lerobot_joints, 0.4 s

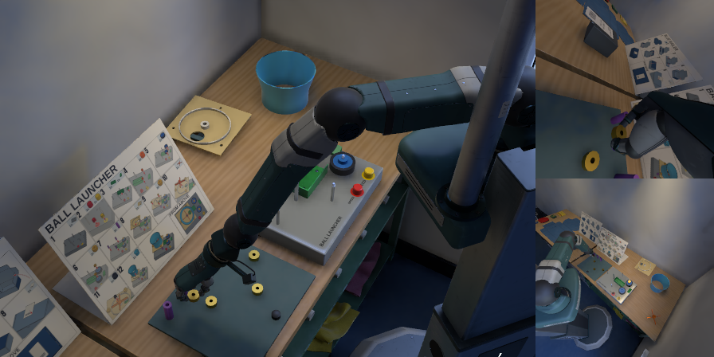R joints -79 83 70 -12 -14, 174 641 922, 15 1 -99, -1 100 1, 11, tips 15 29 124, 16 65 125, 6 44 69. Torso joints 941. Base. Camera -683 785 2249, 63 -24 -74, -35 -94 0
{"j1.pos": -79.3, "j2.pos": 82.9, "j3.pos": 70.4, "j4.pos": -11.7, "j5.pos": -14.2, "grip.pos": 11, "thumb_x.pos": 15.1, "thumb_y.pos": 28.8, "thumb_z.pos": 124.0, "index_x.pos": 16.1, "index_y.pos": 65.2, "index_z.pos": 125.2, "middle_x.pos": 6.5, "middle_y.pos": 43.6, "middle_z.pos": 68.7, "t1.pos": 940.9, "forward.pos": 0.0, "left.pos": 0.0, "turn_left.pos": 0.0}

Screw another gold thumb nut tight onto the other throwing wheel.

{"j1.pos": -73.6, "j2.pos": 68.7, "j3.pos": 94.6, "j4.pos": -21.2, "j5.pos": -14.2, "grip.pos": 0, "thumb_x.pos": 16.3, "thumb_y.pos": 40.2, "thumb_z.pos": 121.2, "index_x.pos": 17.3, "index_y.pos": 54.0, "index_z.pos": 122.3, "middle_x.pos": 6.5, "middle_y.pos": 43.7, "middle_z.pos": 65.2, "t1.pos": 940.9, "forward.pos": -0.1, "left.pos": 0.0, "turn_left.pos": 0.0}
